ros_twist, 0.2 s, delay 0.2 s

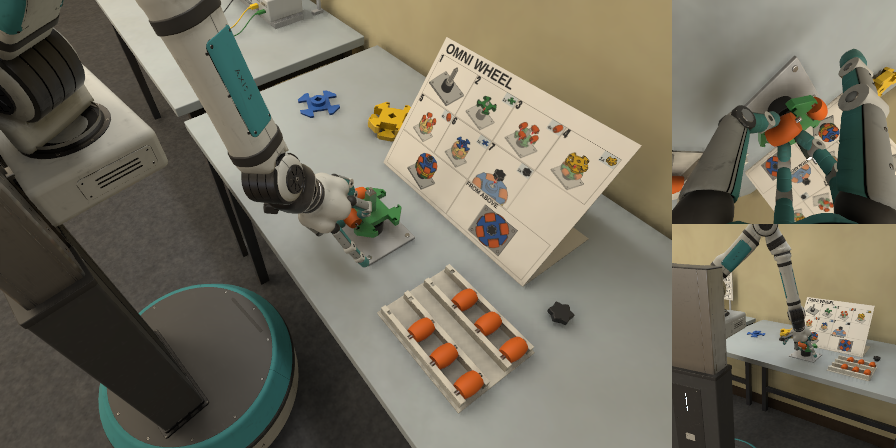R 376 -326 85, 58 2 -82, 79 -24 56, 29, tips 0 -22 147, 94 -31 143, 14 18 147, -13 19 147, -92 -30 144. Base. Camera 16 -723 711, 40 49 -77, 73 -68 -5

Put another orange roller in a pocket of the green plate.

twist: {linear: {x: -0.002, y: 0.009, z: -0.021}, angular: {x: -0.25, y: 0.04, z: -0.01}}
gripper: {position: 0.015}
thumb: {thumb_x: 0.000, thumb_y: 0.000, thumb_z: 0.000}
index: {index_x: 0.000, index_y: 0.000, index_z: 0.000}
middle: {middle_x: 0.000, middle_y: 0.000, middle_z: 0.000}
ring: {ring_x: 0.000, ring_y: 0.000, ring_z: 0.000}
little: {little_x: 0.000, little_y: 0.000, little_z: 0.000}
cmd_vel: {linear: {x: 0.000, y: 0.000}, angular: {z: 0.00}}
